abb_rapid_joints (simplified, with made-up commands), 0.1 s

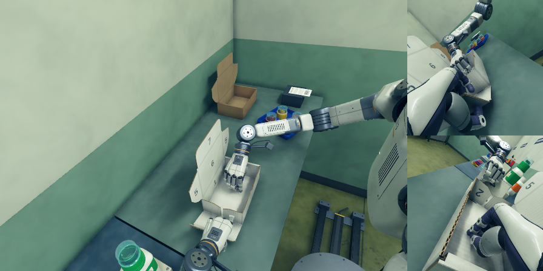R joints 39 27 -52 80 93 -65 -65, 500 -26 795, -7 25 -97, -5 97 25, 0, tips 15 45 119, 23 50 126, 4 46 121, -12 51 122, -27 53 110. L joints 22 51 -37 95 114 -61 -80, 453 181 824, 3 -41 -91, -6 91 -41, 16, tips 17 -25 107, 17 -68 107, 6 -43 74, -10 -40 66, -21 -39 60. Torso joints 702. Base. Camera 284 508 1564, 43 -64 -64, -87 -49 -9
T_ROB_R: MoveAbsJ [39.4,26.8,-52.4,80.5,92.9,-65.0,-64.5], v10, fine, tool0;
T_ROB_R: g_MoveTo 0.0;
T_ROB_R: Set_thumb [14.8,45.1,118.7];
T_ROB_R: Set_index [22.8,50.4,125.7];
T_ROB_R: Set_middle [3.8,45.6,121.4];
T_ROB_R: Set_ring [-12.4,50.8,121.5];
T_ROB_R: Set_little [-27.3,53.0,109.5];
T_ROB_L: MoveAbsJ [21.6,51.4,-37.3,94.9,113.6,-60.8,-79.6], v10, fine, tool0;
T_ROB_L: g_MoveTo 15.8;
T_ROB_L: Set_thumb [17.4,-24.7,107.3];
T_ROB_L: Set_index [17.2,-67.6,107.5];
T_ROB_L: Set_middle [6.2,-43.3,74.5];
T_ROB_L: Set_ring [-10.1,-39.9,66.5];
T_ROB_L: Set_little [-21.2,-39.4,59.7];
Set_torso [702.3];
Set_base [0.0,0.0,0.0];

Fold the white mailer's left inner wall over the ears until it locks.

T_ROB_R: MoveAbsJ [39.1,26.5,-52.8,79.1,92.9,-65.3,-65.2], v80, fine, tool0;
T_ROB_R: Set_thumb [13.6,38.0,120.5];
T_ROB_R: Set_index [22.7,51.9,125.8];
T_ROB_R: Set_middle [2.7,50.8,125.6];
T_ROB_R: Set_ring [-12.4,51.6,121.5];
T_ROB_R: Set_little [-28.0,53.2,109.5];
T_ROB_L: MoveAbsJ [26.4,51.8,-40.5,99.9,107.0,-59.9,-69.3], v200, fine, tool0;
T_ROB_L: g_MoveTo 14.0;
T_ROB_L: Set_thumb [17.0,-26.1,106.4];
T_ROB_L: Set_index [16.9,-67.7,107.1];
T_ROB_L: Set_middle [6.2,-43.4,74.8];
T_ROB_L: Set_ring [-10.2,-39.9,66.6];
T_ROB_L: Set_little [-21.1,-39.1,58.9];
Set_base [0.0,-0.2,0.0];
